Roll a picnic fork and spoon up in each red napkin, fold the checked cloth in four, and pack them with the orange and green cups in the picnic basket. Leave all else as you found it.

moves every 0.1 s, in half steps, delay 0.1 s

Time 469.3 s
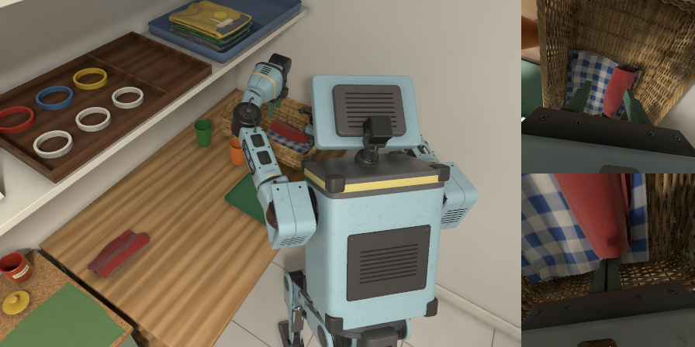C549 R574767531500600499554501584002e647716507 L529735546500600500548500588058e500693476

R500502500500500500500
R500502500500500500497
hold
R500500500
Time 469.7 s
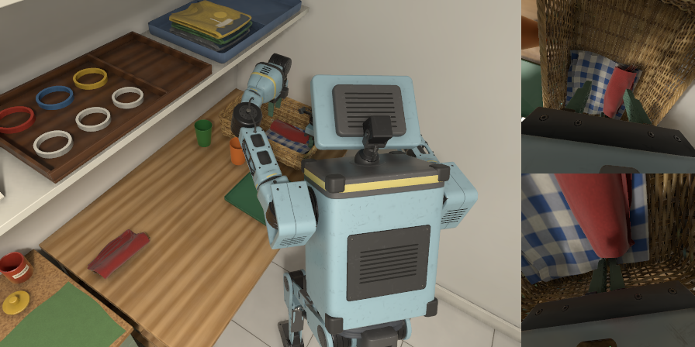C549 R573767530501600500554500584008e647716507 L529735546500600500548500588058e500693476

R500500500500500500509
hold
hold
R500500500500500500497
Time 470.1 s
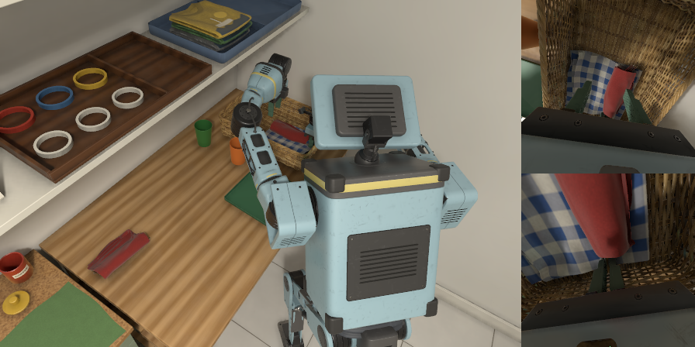C549 R573767530501600500554500584008e647716507 L529735546500600500548500588058e500693476

hold
R499502502500500500506
R498502503
R496500502
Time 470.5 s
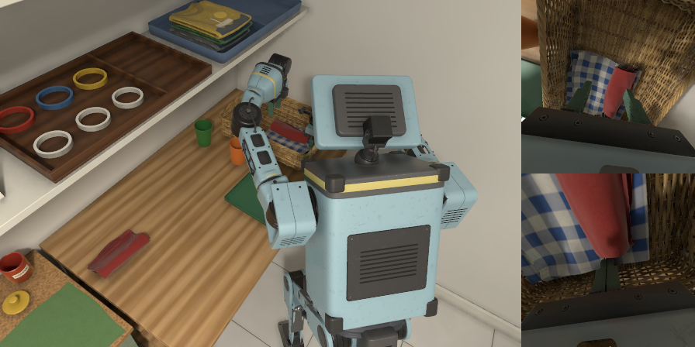C549 R573767531501600500554500584002e646716507 L529735546500600500548500588058e500693476

R496500502
R496502502
R498502503
R498502503
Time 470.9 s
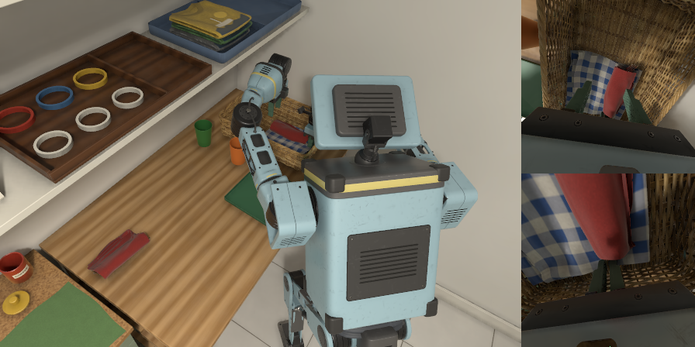C549 R573767531501600500554500584007e645716507 L529735546500600500548500588058e500693476

R495502503
hold
R496502502
hold
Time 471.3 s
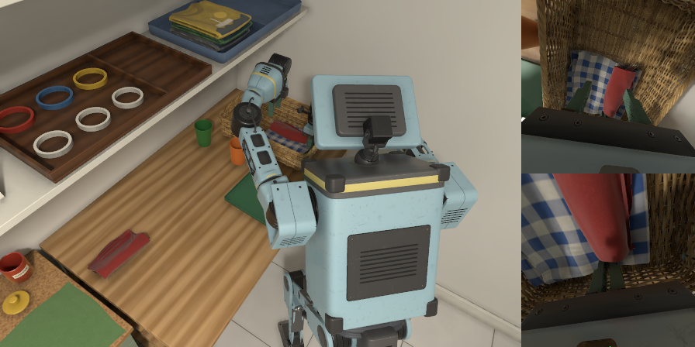C549 R572767531501600500554500584007e645716507 L529735546500600500548500588058e500693476

hold
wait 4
R497502500
R496502502
R495502503500500503500
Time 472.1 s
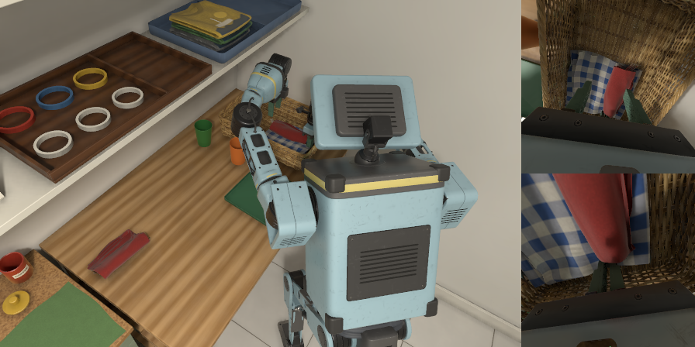C549 R571767532501600500554500584007e644716507 L529735546500600500548500588058e500693476

hold
R498502503
R495500503
R495500503
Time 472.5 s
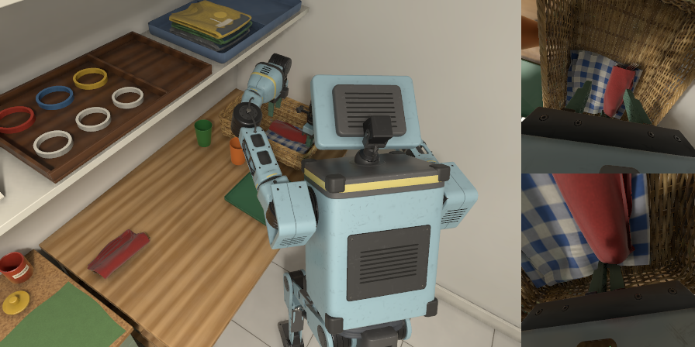C549 R571767532499600500554500584007e644716507 L529735546500600500548500588058e500693476

R496502502
R496502502
R496502502
R495502503
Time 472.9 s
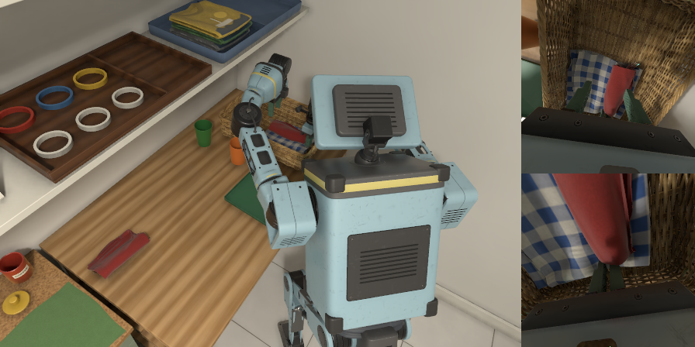C549 R570767533499600500554500584007e643716506 L529735546500600500548500588058e500693476

hold
hold
R499500502
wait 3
R500494500
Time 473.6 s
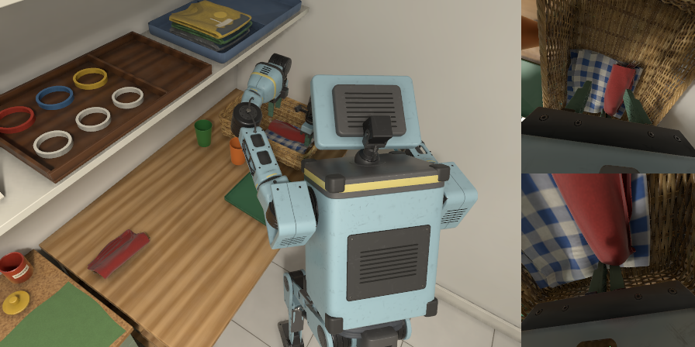C549 R569767533499600500554500584007e642716506 L529735546500600500548500588058e500693476

R500484500500500500503
R500476500
R498472499501500498508
R497470498
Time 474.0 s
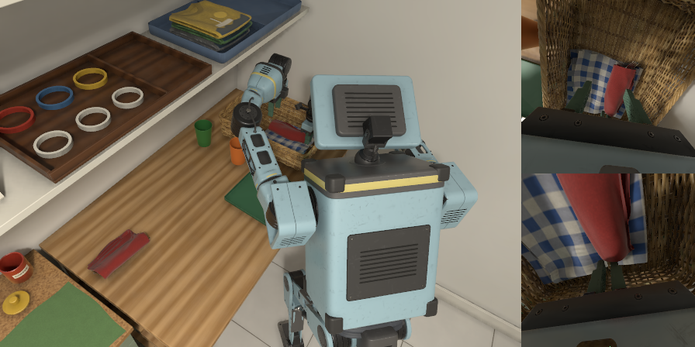C549 R569763533500600500554500584017e642714506 L529735546500600500548500588058e500693476

R496470499498498499505
R494468501
R492470501500500500505
R491472498500498500500
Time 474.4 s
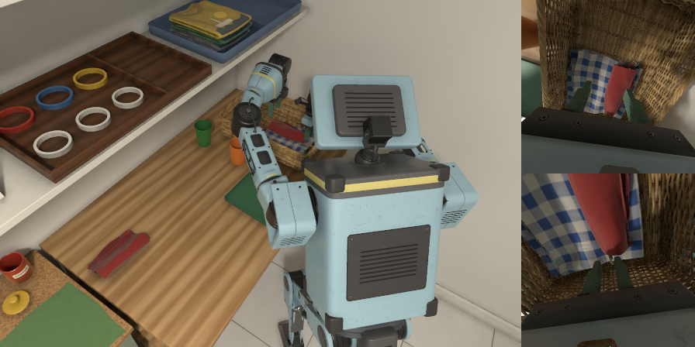C549 R568756533500600500554500584028e640711506 L529735546500600500548500588058e500693476

R491474498500498500504
R491476498
R493482499
R496490499500498500500
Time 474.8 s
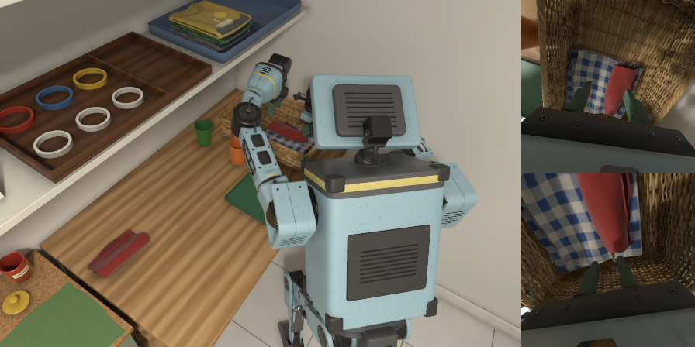C549 R566751532500600500553500585032e638708505 L529735546500600500548500588058e500693476

hold
hold
hold
R494488498500500500505e494486498
R488474496500498500512
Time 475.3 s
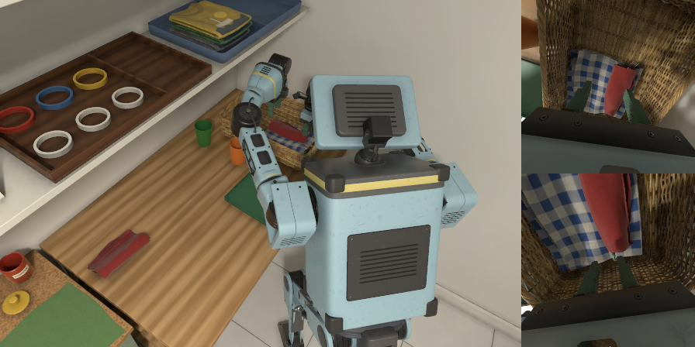C549 R566750532500600500552500585032e637707505 L529735546500600500548500588058e500693476

R485466493
R483464492500496500508
R482460494
R483460492500496500505
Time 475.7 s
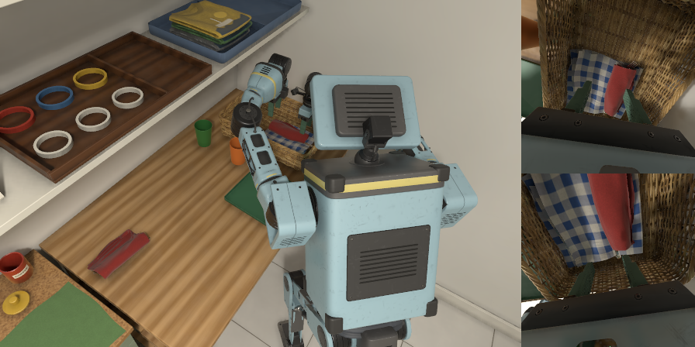C549 R563743531500600500551500586052e633703504 L529735546500600500548500588058e500693476

R485466493
R487472495500498500500
R492484497
hold
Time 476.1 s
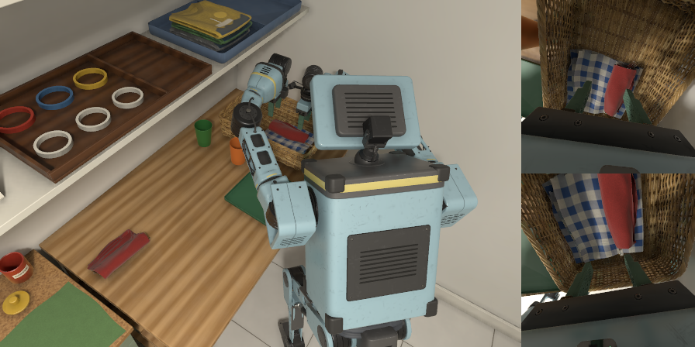C549 R560736530500600500549500587057e629699502 L529735546500600500548500588058e500693476

hold
hold
B499502503
B495506511
B490513523
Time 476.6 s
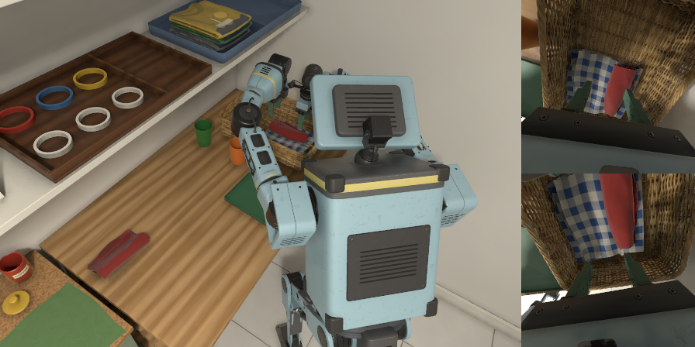C549 R558735529500600500548500588057e628698502 L528735545500600500548500588058e499693476

B485520534
B480525544
B477528551
B475531555
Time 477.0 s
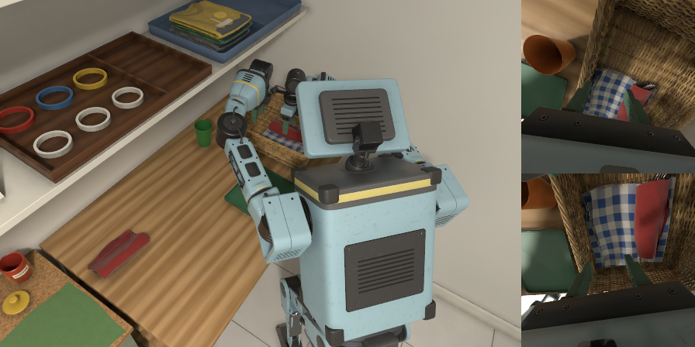C549 R539735517500600500540500592057e611699497 L507735531500600500539500592058e485693458

B473532558
B474531557
B475530554
B478527548
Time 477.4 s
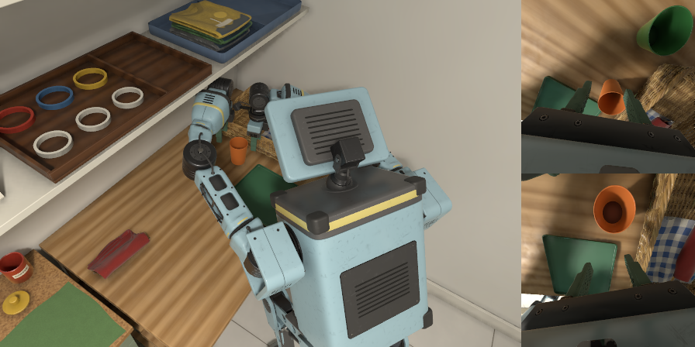C549 R507735491500600500523500597057e581698484 L473735499500600500522500597058e464693424

B482523541
B487517531
B492510519
B497504508
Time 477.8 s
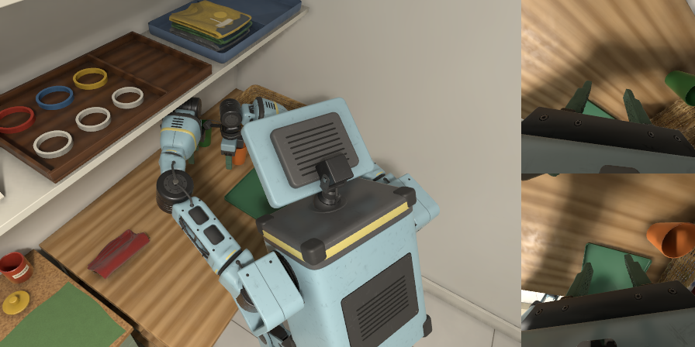C549 R486735468500600500510500599057e561698471 L452735471501600500510500600058e453693396

B499503505
B499508510
B498515518
B497521526
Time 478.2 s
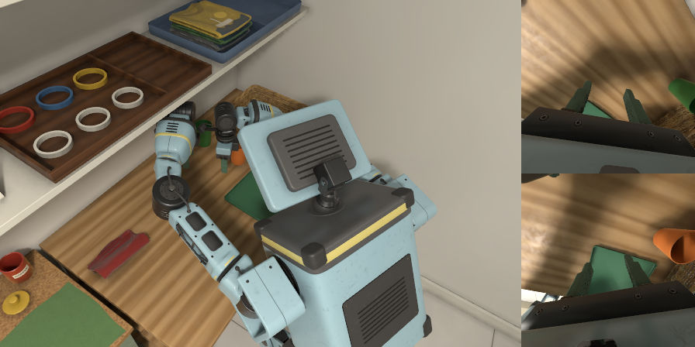C549 R483735465500600500508500600057e557698468 L449735467500600500507500600058e451693391

B496526532
B496530537
B495532541
B495533543
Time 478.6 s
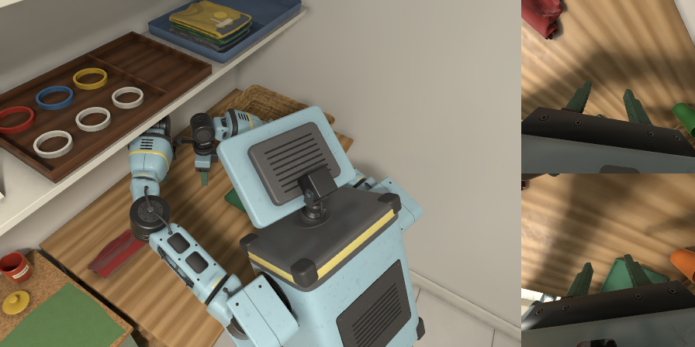C549 R465735448500600500498500600057e539699459 L430735447500600500498500600058e440693372

B495534544
B495535544
B495533542
B495531539
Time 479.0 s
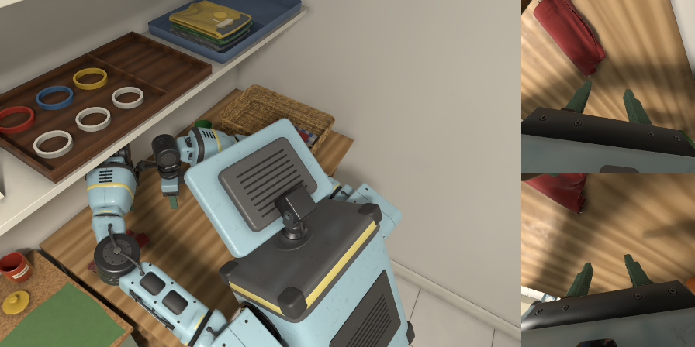C549 R442735421500600500485500599057e514698442 L408735416500600500484500599058e428693343

B496527535
B497522529
B497517522
B498512515
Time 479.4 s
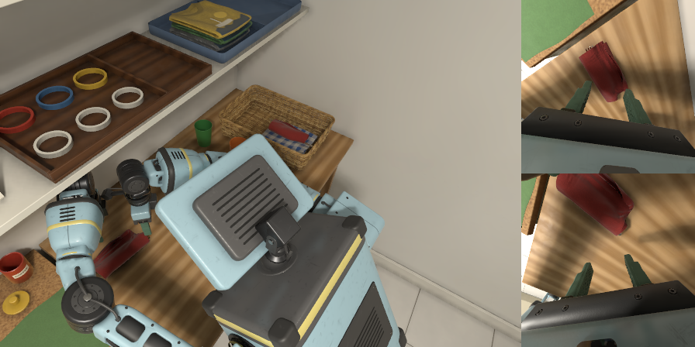C549 R427735398500600500474500597057e496698427 L394735388501600500474500596058e422693319

B499506507
hold
hold
hold
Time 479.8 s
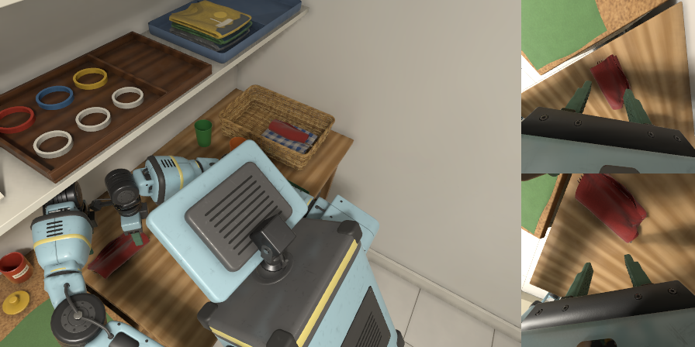C549 R423735391500600500472500596057e492698422 L391735381500600500471500596058e420693312

hold
R500500500500498500506 L498500499500498500505
R498504506500492500500 L500504497500492500500
R495508513500486500507 L501508496500486500509
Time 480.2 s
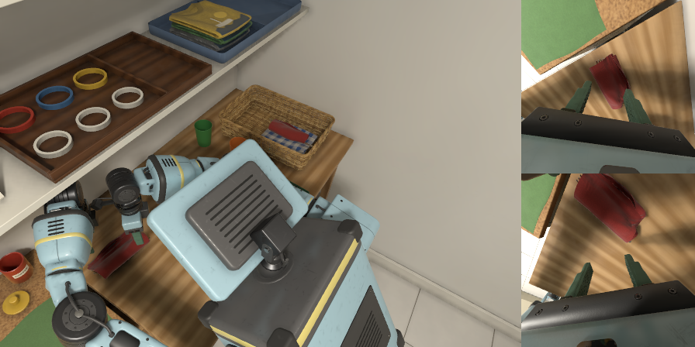C549 R424735392500600500471500596063e492699422 L391735381500600500470500596062e420693312

R492512517500480500500 L501512493500480500500
R491516518500476500509 L501516493500476500509
R488520521500472500500 L501520493500474500500
R487524523500470500510 L503524492500472500509
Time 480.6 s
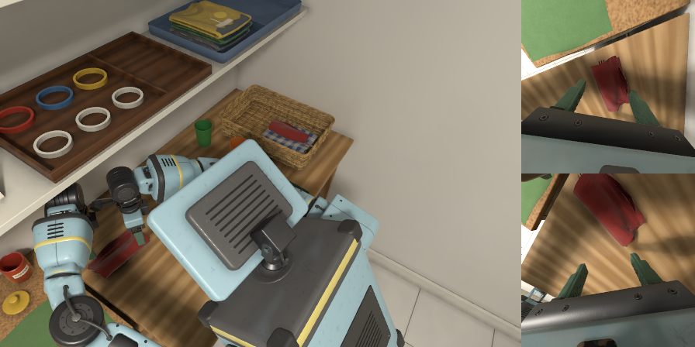C549 R422737395500600500458500591079e492700423 L391737380500600500457500590080e419694310

R486526522500470500500 L505528494500470500500
R484528520500470500508 L505528494500470500508
R484532520499470502500 L504530495500472500500
R482534519499472502507 L505534497500472500508
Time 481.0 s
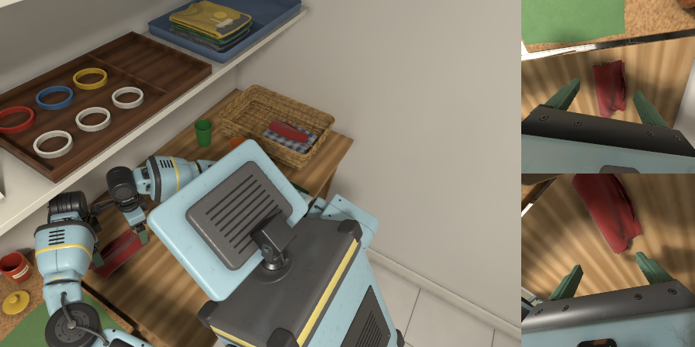C549 R419743400501600500438500578098e491703422 L392743379500600500438500578097e418697307

R481536521500474500500 L507538498500472500500e496508492
R482536516502474501505 L507536498500474500505
R485534513502478501500 L504532498500478500500
R487528513500482500500 L504528498500482500500
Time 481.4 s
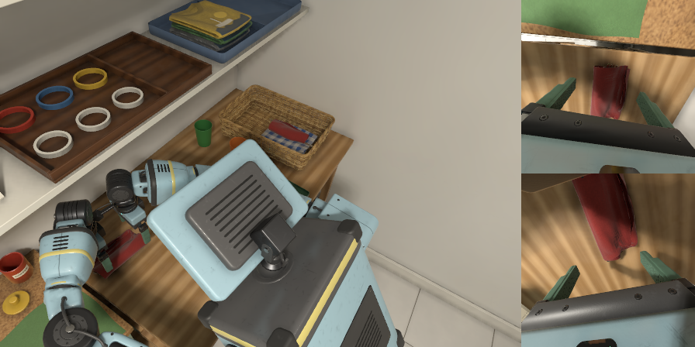C549 R415751404500600500423500564109e490707420 L393751378500600500423500564110e417699305

R491518508 L503516500
hold
L500500500500500500500
R500498500500500500500
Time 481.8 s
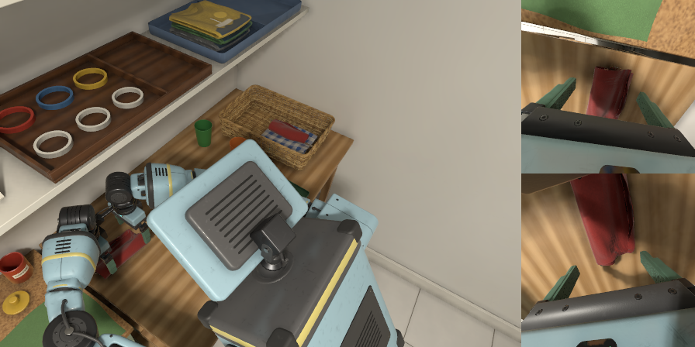C549 R413755406500600500418500557109e489709418 L394755378500600500418500557110e416701305

R500500500
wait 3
L502500501
hold
L502500501
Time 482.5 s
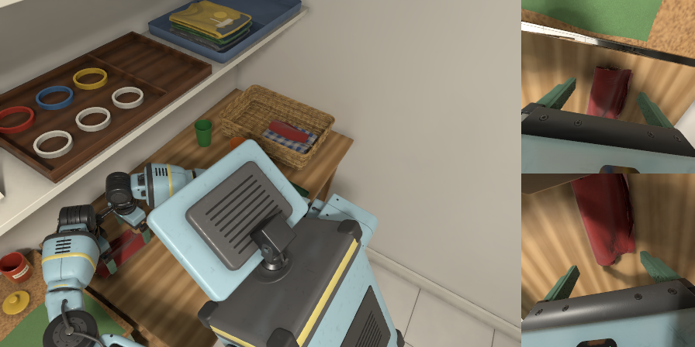C549 R413755406500600500418500557109e489709418 L394755378500600500418500557110e416701305

hold
hold
R496508502 L498508503
R495516503 L493518505
R493524505 L493526505
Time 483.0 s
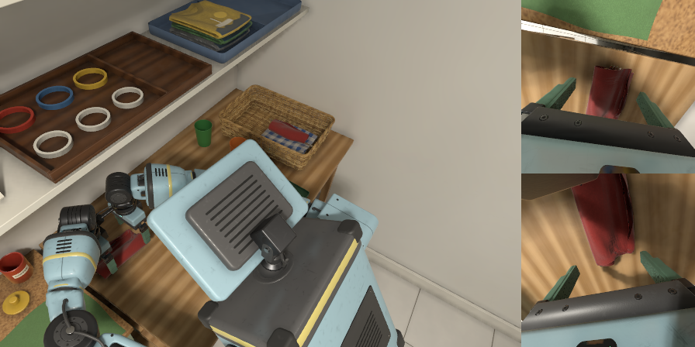C549 R413756406500600500418500557109e489709418 L394756379500600500418500557110e416701305

R493526505 L493528505
R495530503 L495530503
R496532502 L496530502
R497530500 L497530500
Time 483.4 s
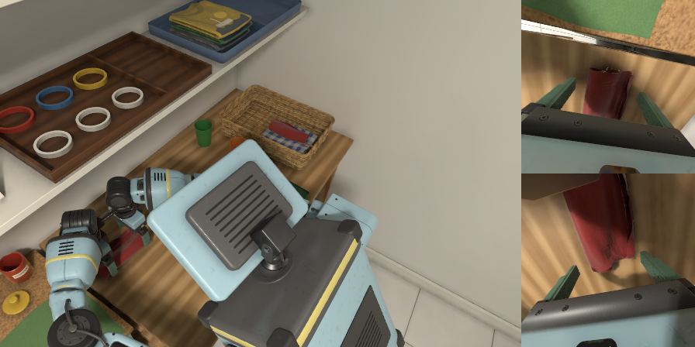C549 R411762407500600500418500557109e488712416 L392762379500600500418500557110e416705307

R498528499 L500530500
R500526500e503508502 L500526500
R500522500e502504504 L500522500
R500510500e505502504 L500512500e502500497
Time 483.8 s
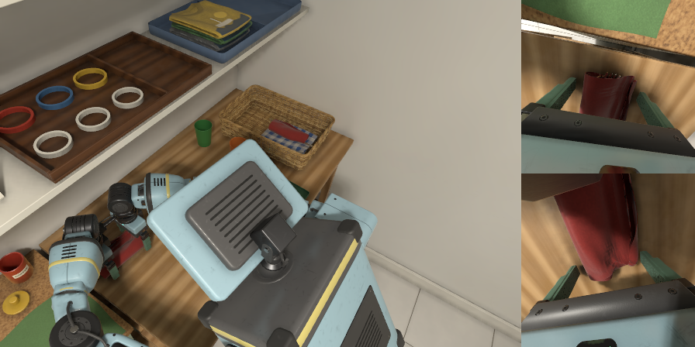C549 R411768407500600500418500557109e488715416 L392768380500600500418500557110e416708307

hold
hold
hold
hold
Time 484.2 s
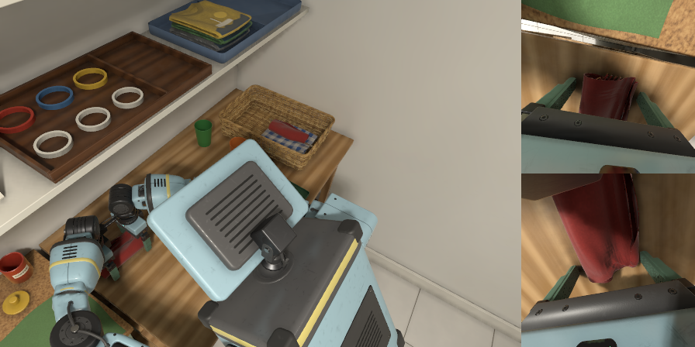C549 R411769407500600500418500557109e488716416 L392769379500600500418500557110e416708307

hold
R500500500500500500497 L501500498500500500497
R501500498500500500496
R501500498500500500497 L501500498500500500497
R503500500
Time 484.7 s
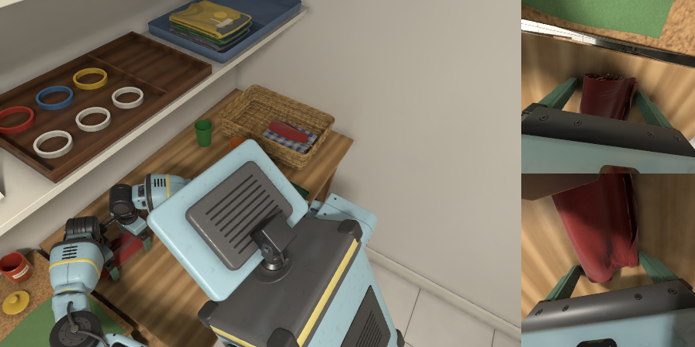C549 R411769407500600500418500557105e488716416 L392769379500600500418500557107e416708307

R503502500500500500497 L503500500502500501497
R504502498
R504500498500500500497 L502500497500500500497
hold
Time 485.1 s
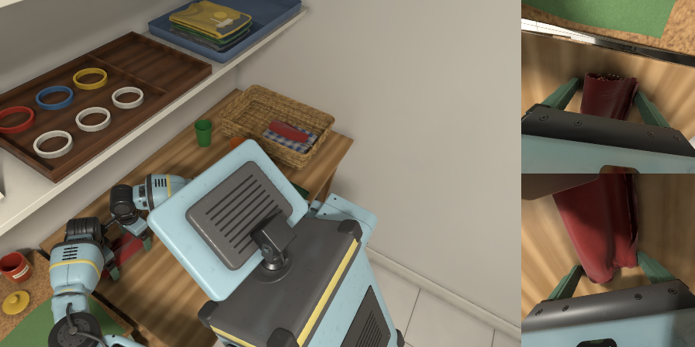C549 R412769407500600500418500557100e488716417 L393769379500600501418499557102e416708306

R501500498499500502497 L502500497500500500497
R502500497 L504500498
R504500498500502500497 L503500500500502500497
R505500497 L501500498
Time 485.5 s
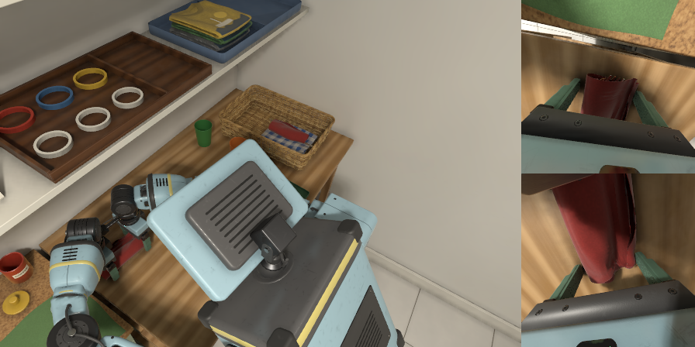C549 R412769406499600500418500557094e489716419 L393769379500600501418499557096e416708305

R504500498500502500497 L502500497500500500497
R504500498 L502500497500500500500
R504500498500500500497 L503500500500502500497
R504500498 L503500500
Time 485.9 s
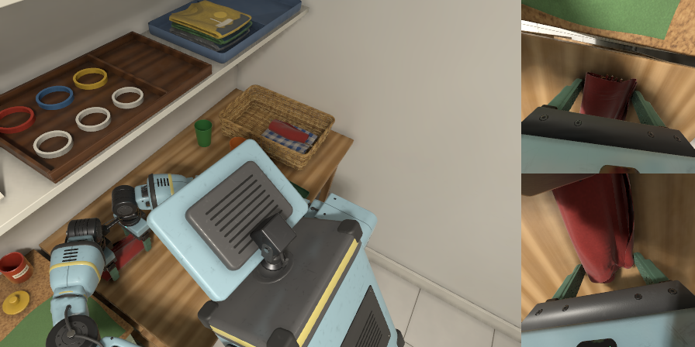C549 R413769406499600500419499558088e490716420 L394769378500600501418499558090e415708305

R502500497500502500497 L502500497500500500497
R502500497 L502500497500500500500
R502500497500500500497 L501500498500500500497
hold
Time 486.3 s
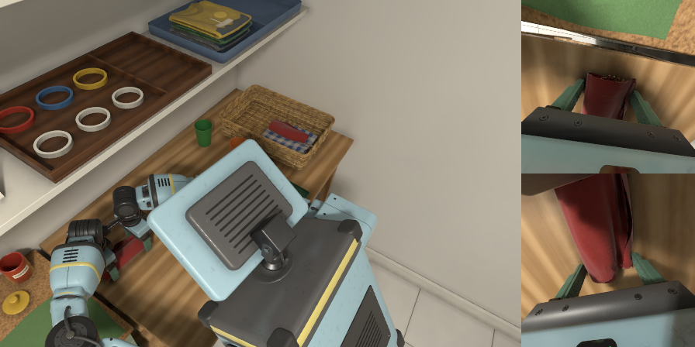C549 R414769405499600500419499559082e490716421 L394769378500600501419499558084e415708304

R503500500500500500497 L501500498500500500497
hold
R500500500500500500497 L500500500500500500497
hold
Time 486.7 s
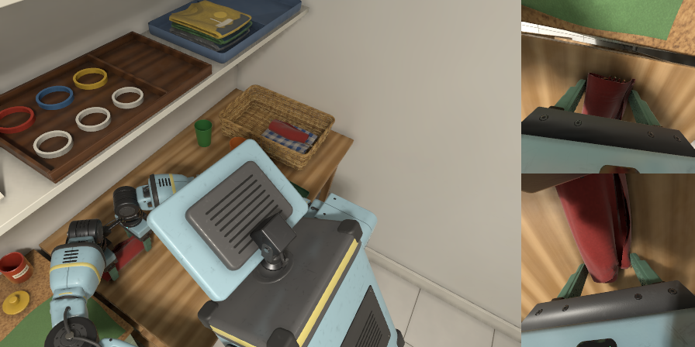C549 R415769405499600500419499559076e490717422 L395769378500600501419499558078e415708304

R500500500500500500497 L500500500500502500497
R500500500
R500500500500500500497 L500500500500500500497
hold
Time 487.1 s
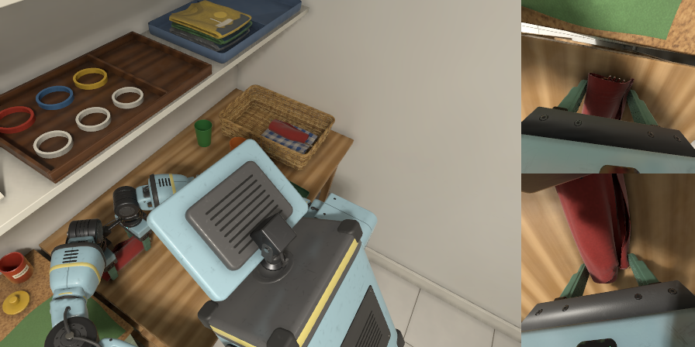C549 R414769405499600500419499559070e490717422 L395769378500600501419499559072e415708304

R500500500500500500497 L502500501500500500497
hold
R500500500500500500497 L500500500500500500497
hold
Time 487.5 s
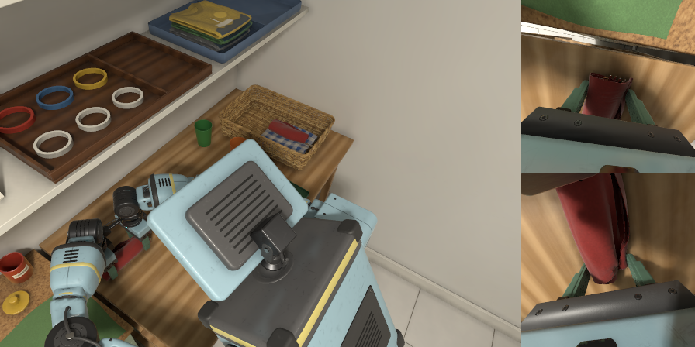C549 R414769405499600500419499559065e490717422 L395769378500600501419499559066e415708304

R500500500500500500497 L500500500500500500497
hold
R500500500500500500497 L500500500500500500497
hold
